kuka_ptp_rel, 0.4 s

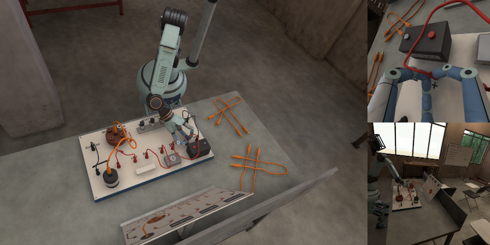R joints 34 14 119 77 53 24, 472 -109 62, 58 47 -67, -20 -71 -67, 6, tips 0 -9 131, 14 9 133, -8 -1 130. Torso joints 128. Base. Camera 1017 -499 1047, -52 33 -79, 42 90 10

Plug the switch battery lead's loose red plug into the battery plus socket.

PTP_REL {A1 -0.11, A2 0.62, A3 0.26, A4 0.70, A5 -0.27, A6 -1.04}
GRIP(0.0)
SET_thumb({thumb_x 0.0, thumb_y -1.4, thumb_z 1.7})
SET_index({index_x 3.0, index_y 1.7, index_z 3.8})
SET_middle({middle_x -1.4, middle_y 0.7, middle_z 3.0})
